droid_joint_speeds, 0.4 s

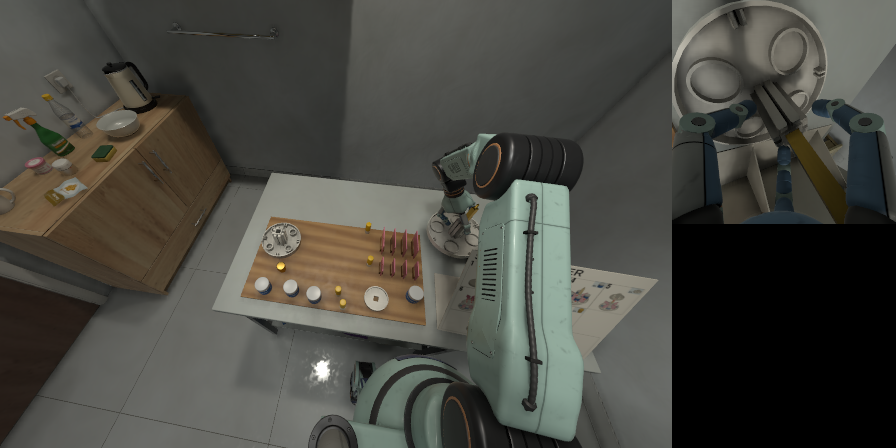R joints 4 56 76 -37 58 128, 560 -170 880, -16 -50 -85, -27 -81 53, 72, tips 0 -43 146, 38 22 147, -38 22 147. Torso joints 319. Base. Camera 39 220 1559, 55 8 -83, 14 -99 0

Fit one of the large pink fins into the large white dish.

[-0.05, -0.07, -0.02, 0.04, 0.09, -0.02, 0.77, 0.000, 0.026, 0.000, -0.024, -0.013, 0.000, 0.024, -0.013, 0.000, 0.000, 0.000, 0.000, 0.000]
